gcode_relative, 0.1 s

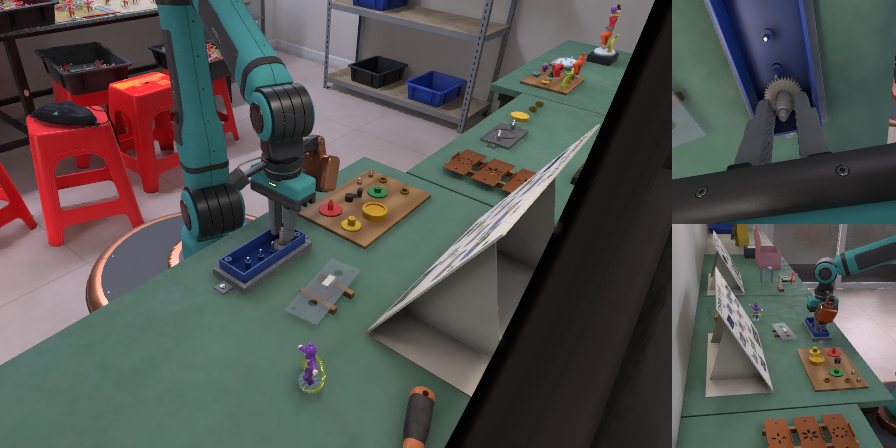R 367 -248 44, 0 0 -100, -95 32 0, 20. Camera 668 -917 570, -24 79 -57, 94 33 6

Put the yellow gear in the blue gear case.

G91 G1 X1.5 Y1.1 Z7.0 A0.0 B0.0 C0.0 S27.8
